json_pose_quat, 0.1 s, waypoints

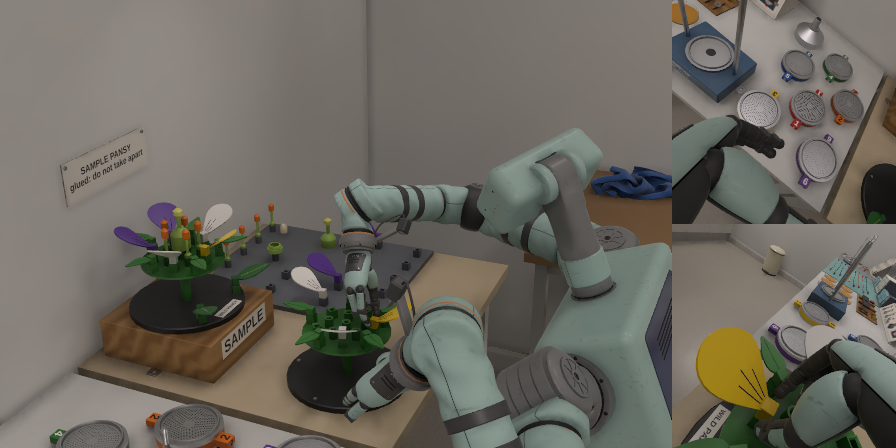R 505 -2 899, -29 -2 -96, -4 100 -1, 14, tips 13 21 105, 13 58 105, 5 36 62. L 329 353 1038, 36 -80 -48, -52 -60 62, 81, tips 13 10 103, 18 -89 104, 3 -89 105. Base. Camera -77 1222 1680, 43 -81 -41, -89 -46 -3
{"right": {"position": [0.505, -0.002, 0.899], "rotation": [0.145, 0.021, -0.989, 0.009], "gripper": 0.014, "thumb": [0.013, 0.021, 0.105], "index": [0.013, 0.058, 0.105], "middle": [0.005, 0.036, 0.062]}, "left": {"position": [0.329, 0.353, 1.038], "rotation": [0.420, 0.844, -0.160, 0.292], "gripper": 0.081, "thumb": [0.013, 0.010, 0.103], "index": [0.018, -0.089, 0.104], "middle": [0.003, -0.089, 0.105]}, "base": [0.000, 0.000, 0.000]}

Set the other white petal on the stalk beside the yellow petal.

{"right": {"position": [0.507, -0.004, 0.911], "rotation": [0.145, 0.020, -0.989, 0.009], "thumb": [0.012, 0.021, 0.105]}, "left": {"rotation": [0.422, 0.843, -0.162, 0.292]}}
